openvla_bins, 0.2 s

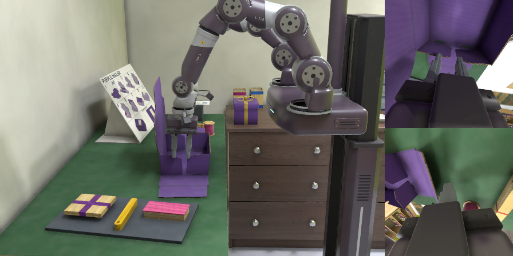R -12 0 1792, 0 99 -14, 0 14 99, 0. L -36 82 1382, -4 95 29, 100 5 -2, 34. Base. Camera 561, -2 -96 -29

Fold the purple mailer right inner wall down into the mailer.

129 132 119 106 131 143 1 128 128 128 128 128 128 97 128 128 128
